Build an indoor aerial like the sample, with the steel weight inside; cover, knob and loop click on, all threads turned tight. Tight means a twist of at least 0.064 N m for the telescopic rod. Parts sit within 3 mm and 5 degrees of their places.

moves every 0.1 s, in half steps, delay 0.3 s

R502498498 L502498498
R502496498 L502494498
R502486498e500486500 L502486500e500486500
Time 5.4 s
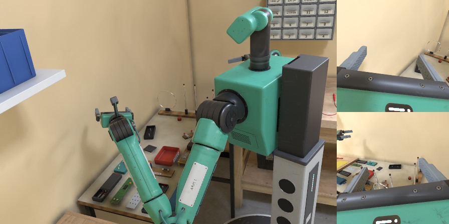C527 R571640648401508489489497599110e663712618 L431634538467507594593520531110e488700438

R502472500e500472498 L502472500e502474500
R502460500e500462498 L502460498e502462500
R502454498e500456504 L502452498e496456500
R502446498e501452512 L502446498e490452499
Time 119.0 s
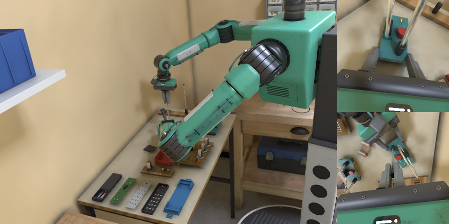C527 R484676627500600500411500546007e567597660 L478716625492558581600501509058e495654494

R502498500500618502500
R502498500500618502500
R504498500500620502500
R504498500500618502500
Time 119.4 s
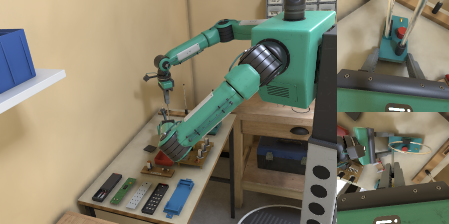C527 R484676627500600500481500598007e567596660 L478716625492558581600501509058e495654494

R504498500500618502500
R502498500500620502500e498492496
R502498500500618502500
R504498500502618502500
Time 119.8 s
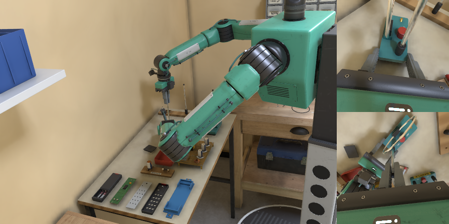C527 R484676627500600500564500576007e567596660 L478716625492557582600501509058e495654494

R504498500502618502500
R504498502500618502500
R504498502500618502500
R502498500500612502500
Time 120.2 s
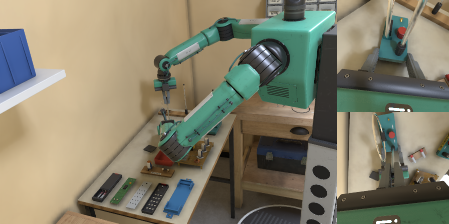C527 R484676627500600500600500498007e567594660 L478716625492557582600501509058e495654494

R502498500500570500500
hold
hold
hold
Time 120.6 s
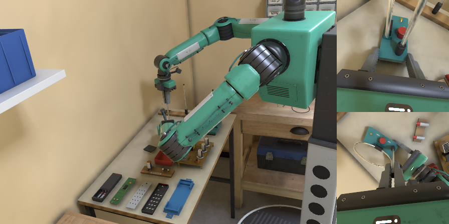C527 R484676627500600500571500429007e567593660 L478716625492557582600501509058e495654494

R504498500502450500510
R504498500502402500500
R502498500502384500500
R502498500500382500500
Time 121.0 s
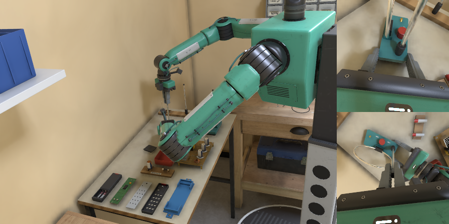C527 R484676627500600500567500425007e567593660 L478716625492557582600500509058e495654494

R504498500500380498500
R504498502502382498500
R502498500502382500500
R502498500500382500500
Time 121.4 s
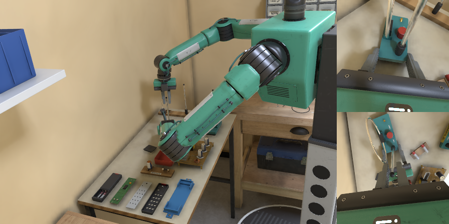C527 R484676627500600500600500503017e567594660 L478716625493558581600500509058e495654494

R504498500500382500500
R504498500502382500500e494502496
R502498500502382498500 Le494492508
R502498500500382498500
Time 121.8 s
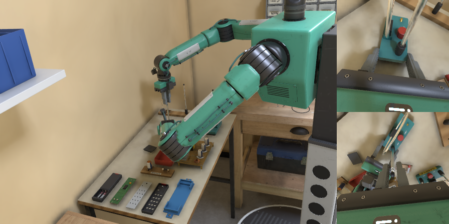C527 R484676627500600500568500573017e567596660 L478716625493558581600500509058e495654494

R504498500500382500500
R504498500500382500500
R502498500502382498500
R502500500502382498500
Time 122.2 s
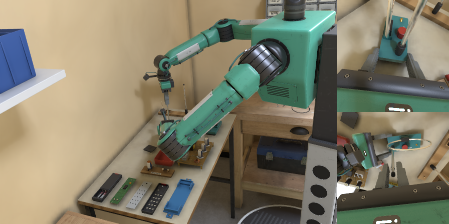C527 R484676627500600500475500597017e567595660 L478716625493558581600500509058e494653494

R502498500500382500500
R504498502500382500500
R504498502500382498500
R502498500502382498500
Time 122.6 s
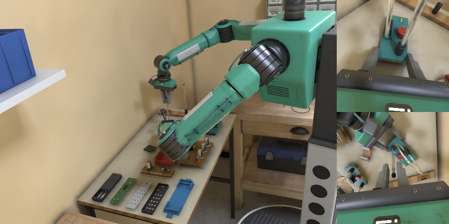C527 R484676627500600500409500542017e567597660 L478716625493558581600500509058e494653494

R502498498502380500500
R504498498500380500500
R504498500500382498500
R502498500502382498500
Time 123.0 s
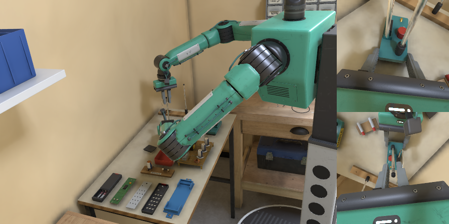C527 R484676627500600501410500455017e568597661 L478716625493558581600500509058e494653494

R502498500502382498500
R502498500500390498500
R504498500500432500500
R504498500500476500500
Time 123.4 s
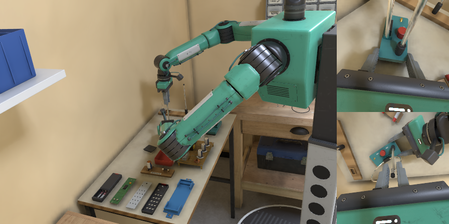C527 R484676627500600500479500402017e568598661 L478716625493558581600500509058e494653494

hold
hold
R502498500500550502483
R502498502500598502500e496496496
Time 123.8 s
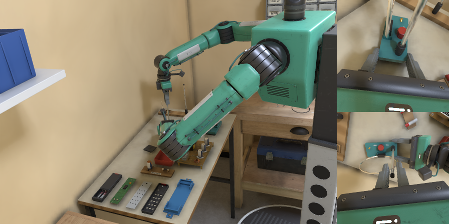C527 R484676627500600500520500402017e568598661 L478716625492558581600500509058e494653494

R504498502500616502500
R504498500500618502500
R504498500500620502500
R502498500498620502500
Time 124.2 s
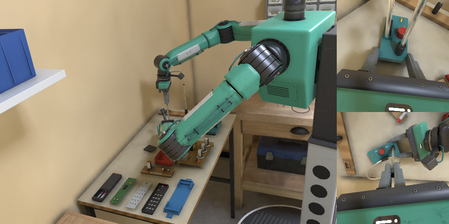C527 R484676627500600500484500401007e568598661 L478716625492558581600500509058e494653494

R502498502498618502500
R504498500500618502500
R504498500500618502500
R504498502500618502500
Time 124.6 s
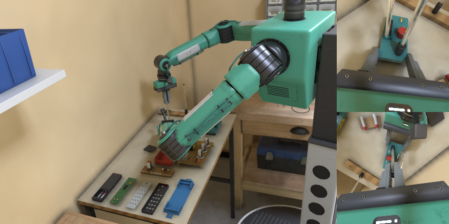C527 R484676627500600500413500451007e568597661 L478716625492558581600501509058e494653494

R504498502500618502500e496496496
R504498500500618502500
R502498500500618502500
R502498502500618502500
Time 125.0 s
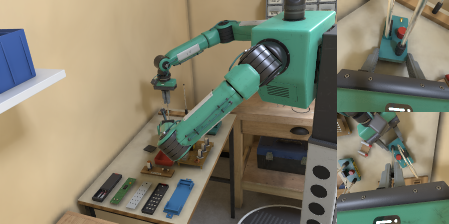C527 R484676627500600500411500547007e568597660 L478716625492558581600501509058e494653494

R504500502500620502500
R504500500500620504500
R504498500500618502500
R502500500500616502500e498494496
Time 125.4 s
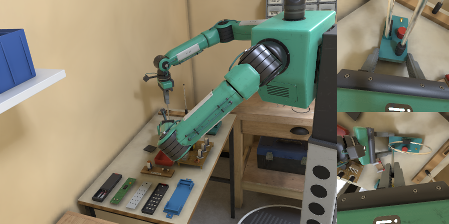C527 R484676627501600500480500598007e567596660 L478716625492558581600501509058e494653494

R502500500500618502500
R504500500500618502500
R504500500500618502500
R504500500500618502500
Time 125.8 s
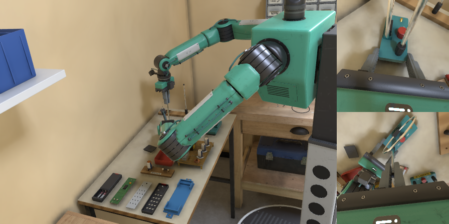C527 R484676627500600499564500577007e567595660 L478716625492557582600501509058e494653494

R502500500500620502500
R502500500500620500500
R504500500500618502500
R504500500500610502500
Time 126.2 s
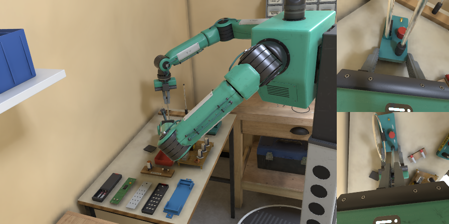C527 R484676627500600500600500498007e567595660 L478716625492557582600501509058e494653494

R504500502500570500500e492494492
R502498500500524500500
hold
hold
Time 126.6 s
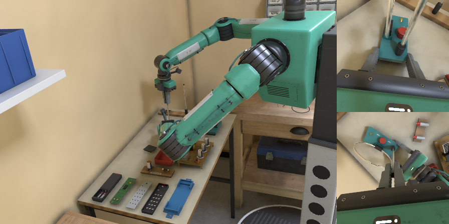C527 R484676627500600500566500425007e567594660 L478716625492557582600501509058e494653494

R504498500502452500510
R504498500502404500500
R504498502502386500500
R502498502502384500500
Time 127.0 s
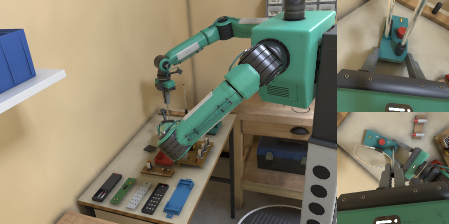C527 R484676627500600500567500425007e567592660 L478716625492557582600501509058e494653494

R502498500500384498500
R502498500500384498500
R502498500502386500500
R504500500502386500500
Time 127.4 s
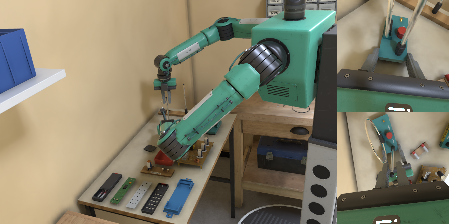C527 R484676627500600500600500501017e567594660 L478716625492558581600500509058e494653494

R504500500500384498500
R502498500500384498500
R502496500500384500500
R504498500500384500500
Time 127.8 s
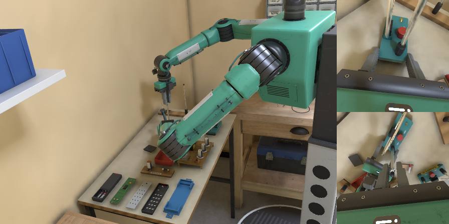C527 R484676627500600500564500577017e567595660 L478716625492558581600500509058e494653494

R504498502502386500500
R502498500502386500500
R502498500500384500500
R504498500500384498500
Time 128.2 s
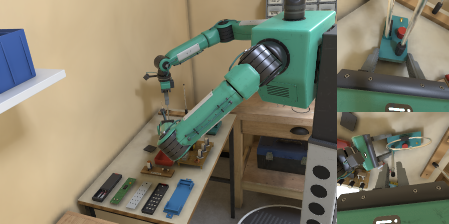C527 R484676627500600500482500598017e567596660 L478716625492558581600500509058e494653494

R504498502502384498500
R502498500502384500500
R502498498500386500500
R502498500500386498500
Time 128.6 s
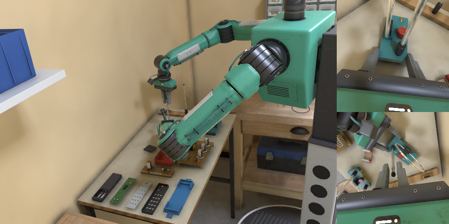C527 R484676627500600500413500550017e568597661 L478716625493558581600500509058e494653494

R504500500502384498500
R504500500500392498500
R502498500500432500500
hold
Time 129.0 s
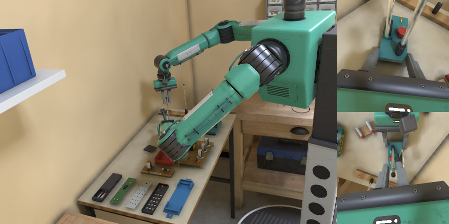C527 R484676627500600500403500477017e568598661 L478716625492558581600500509058e494653494

hold
hold
R504498500500550500483e494496494
R504498500500600500500
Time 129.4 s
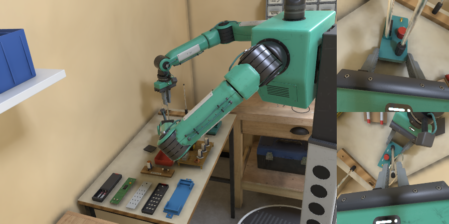C527 R484676627500600500427500431017e568598661 L478716625493558581600500509058e494653494

R502498500498616502500
R504498500498618502500
R504498500498618502500
R504498500498620502500
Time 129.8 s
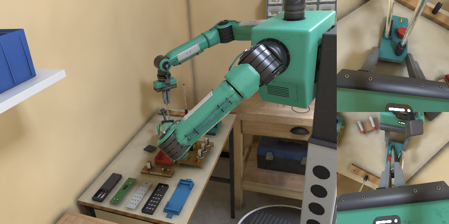C527 R484676627500600501404500472007e567597660 L478716625492557581600500509058e494653494

R504498500498618502500
R504498500500618502500
R502498500500620502500e498496496
R502498500500620502500
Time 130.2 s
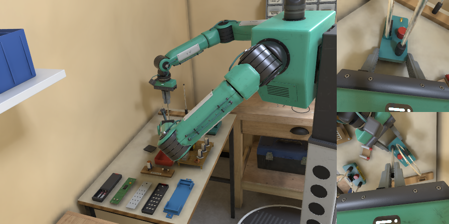C527 R484676627500600500412500548007e567597660 L478716625492557581600501509058e494653494

R504498500500618502500
R504498500500618504500
R504498502500618504500
R502498502500618502500
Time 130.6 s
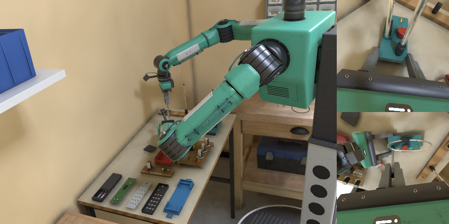C527 R484676627501600500494500600007e567596660 L478716625492557582600501509058e494653494

R502498500500618502500
R504498500500620502500e496492496
R504498500500618502500
R504498500500616500500
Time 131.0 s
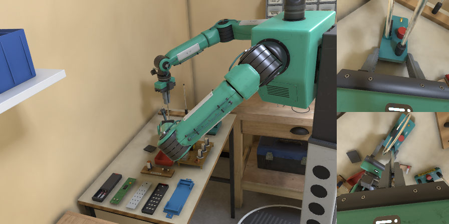C527 R484676627500600500573500568007e567596660 L478716625493557582600501509058e494653494

R504498500498600500500
R502498500498582502500
R502498500500562502500
R504498498500544502500
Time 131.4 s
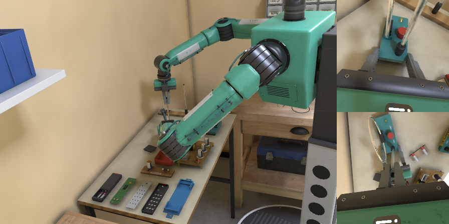C527 R484676627500600501599500488007e567594660 L478716625493557582600501509058e494653494

R504498498500530502500
R502498500500522500500
R502498500500514500500
R502498500500510502500
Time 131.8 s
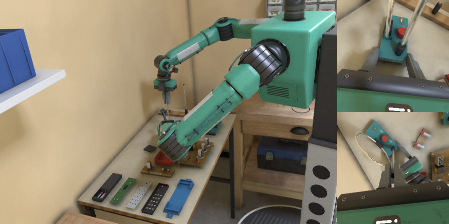C527 R484676627500600500586500449007e567594660 L478716625493557582600501509058e494653494

R502498500500506502500
hold
hold
R502498500500502502517
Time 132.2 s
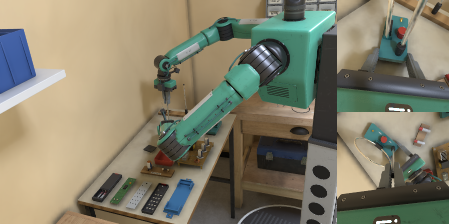C527 R484676627500600500580500440007e567594660 L478716625493557582600500509058e494653494

hold
R504498500
R504498500500500500500
hold
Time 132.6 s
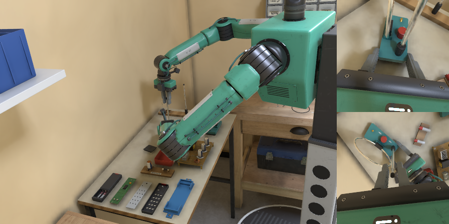C527 R484676627500600500580500440024e567594660 L478716625493558581600500509058e494653494

hold
R504476500500480500500
R504452500500458500500
R504428500500440500500
R504414500500426500500
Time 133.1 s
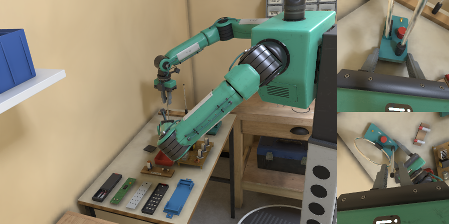C527 R484676627500600500581500441024e567594660 L478716625493557582600500509058e494653494

R504402500502418498500
R504404502502414498503
R509418511500412498500
R517440523500414498500
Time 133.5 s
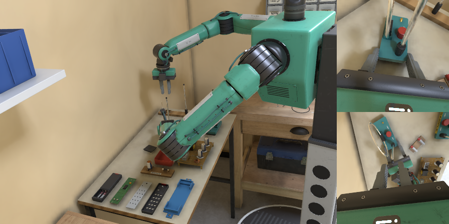C527 R484659627500600500599500486024e568586662 L478716625493557582600500509058e494653494

R524468539500412500500
R529492550500412500500
R537512562500412498500
R540524570500412498503
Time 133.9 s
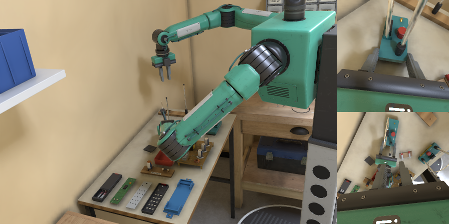C527 R486643630500600500587500549027e571578664 L478716625493557582600500509058e494653494

R544534574500414500500
R546538577500414500500e548520545
R546542579502412500500
R544540578502412500500
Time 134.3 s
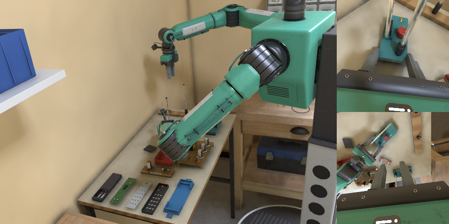C527 R493647644500600500538500593030e579581674 L478716625493557582600500509058e494653494

R542540574500418498500
R538536568500426498503
R529526552500440500500
R522518535500456500500
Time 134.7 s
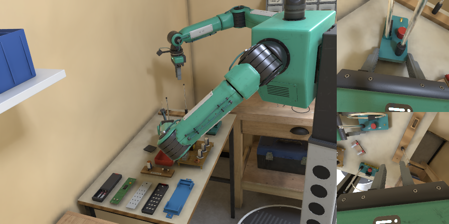C527 R503656662499600500474500596030e591585684 L478716625493557582600500509058e494653494

R513508519502476500500
R506502506
hold
hold
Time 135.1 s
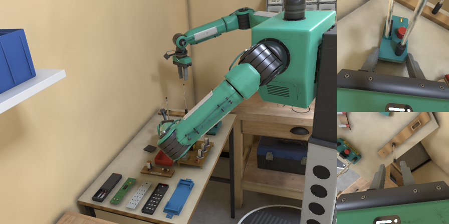C527 R509662672500600500438500578033e598589688 L478716625493557582600500509058e494653494

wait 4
R500498498
hold
hold
hold
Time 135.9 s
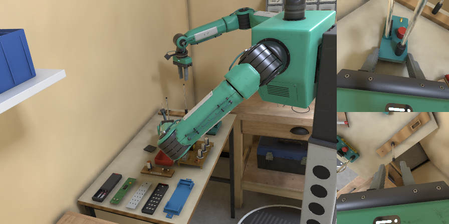C527 R509662672500600500437499578033e599589689 L478716625493557582600500509058e494653494

R502520500500500500494
R500542500498500500491
R500554498
R500554498
R502548500
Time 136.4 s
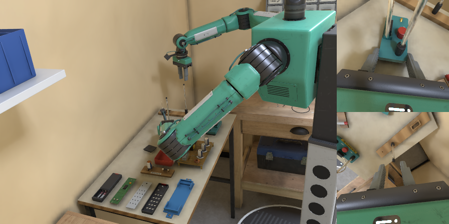C527 R508664672500600500437499578027e598590689 L478716625492557582600500509058e494653494

R502538500
R502520498
hold
hold
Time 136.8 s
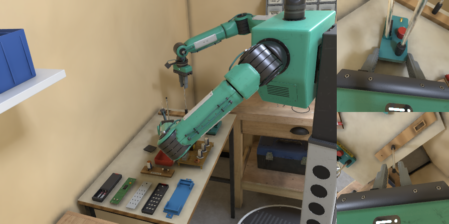C527 R508676672500600500437500578024e597597687 L478716625493557582600500509058e494653494

R502496500500500500476
hold
R502498500
hold
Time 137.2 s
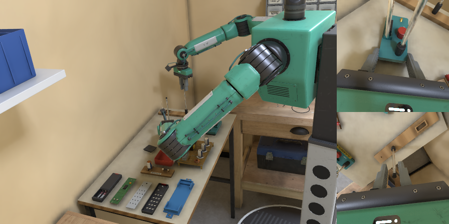C527 R508678672500600500437500578023e597598687 L478716625492557582600500509058e494653494

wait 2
R502482500500478500500
R502462498500454500500
R500446498500434500500
R496442494500420498500
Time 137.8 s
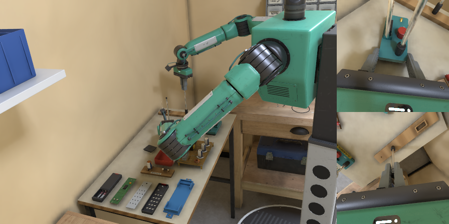C527 R508678672500600500437500578006e597598687 L478716625492557582600500509058e494653494

R483450483502410498500e477474487
R469468472502406500500e465484478
R456482462500406500500
R448492455500406500500
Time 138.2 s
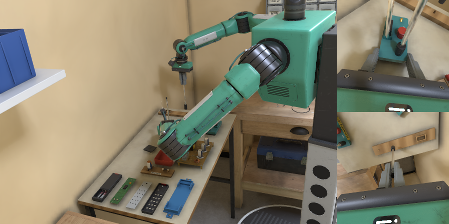C527 R508668672500600499409500541007e597593688 L478716625492557582600500509058e494653494

R446498453500406500500
R444498453500406500500
R446502455500406500500
R452506457502408502500
